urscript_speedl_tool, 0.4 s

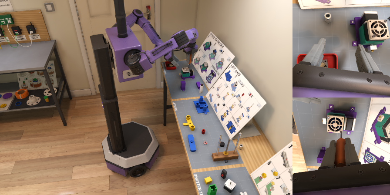R 288 960 1572, 0 100 0, 93 0 37, 20. L 208 1050 1683, 67 73 -7, -11 0 -99, 70. Base. Camera 1119, -3 64 77, 100 5 0

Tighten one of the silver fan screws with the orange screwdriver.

speedl(in_tool([-0.002, 0.000, 0.004, -0.01, 0.00, -2.23]), a=5) # right
rq_move(255) # right
speedl(in_tool([0.000, 0.000, 0.000, 0.00, 0.00, 0.00]), a=5) # left
rq_move(66) # left
set_base([0.000, 0.000, 0.000])
